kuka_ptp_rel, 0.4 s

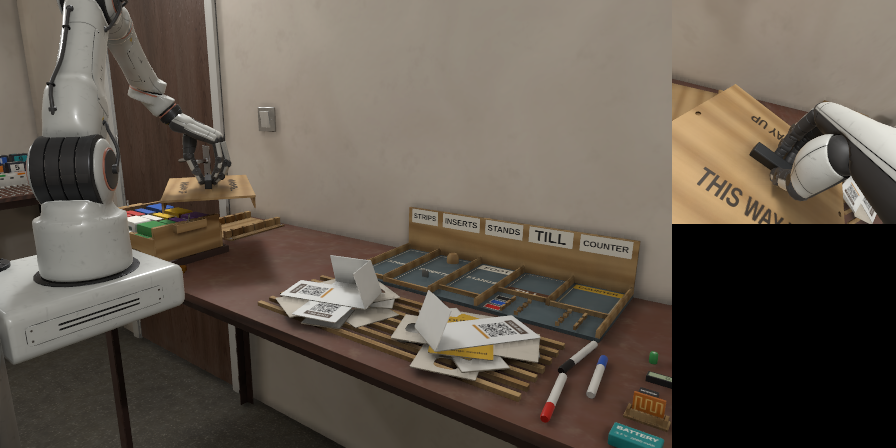R joints -47 26 93 -64 71 82, 583 358 229, 3 -1 -100, 84 -54 3, 14, tips 22 48 176, 30 83 178, 6 83 178, -18 82 173, -39 80 155. Torso joints 580. Base. Camera -315 -903 470, 73 63 -25, 65 -76 -2

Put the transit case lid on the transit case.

PTP_REL {A1 -6.43, A2 -1.84, A3 2.85, A4 1.01, A5 -8.51, A6 -2.93}
GRIP(0.4)
